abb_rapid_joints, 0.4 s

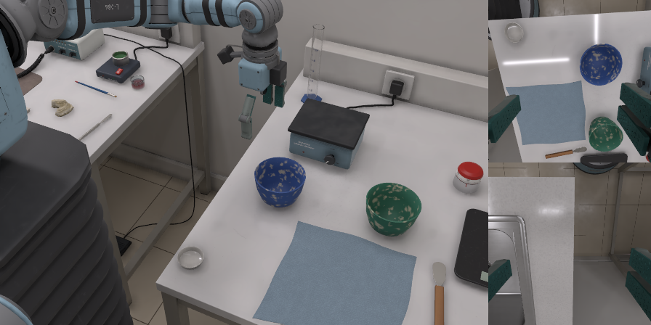R joints 70 0 46 0 -115 0, 552 -212 377, 0 0 -100, 0 100 0, 120. L joints 9 67 106 69 -104 12, 320 451 322, 2 2 -100, 5 100 2, 106. Torso joints 489. Camera 647 -330 989, -31 66 -68, 91 42 0
T_ROB_R: MoveAbsJ [69.5,0.0,45.5,-0.1,-115.1,0.0], vmax, fine, tool0;
T_ROB_R: g_MoveTo 120.0;
T_ROB_L: MoveAbsJ [9.0,67.3,106.0,69.0,-104.2,11.8], vmax, fine, tool0;
T_ROB_L: g_MoveTo 105.9;
Set_torso [489.1];

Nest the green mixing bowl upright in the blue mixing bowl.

T_ROB_R: MoveAbsJ [69.3,0.0,46.2,0.0,-115.4,0.0], vmax, fine, tool0;
T_ROB_L: MoveAbsJ [26.4,49.6,94.1,42.7,-113.9,-17.5], vmax, fine, tool0;
T_ROB_L: g_MoveTo 87.3;
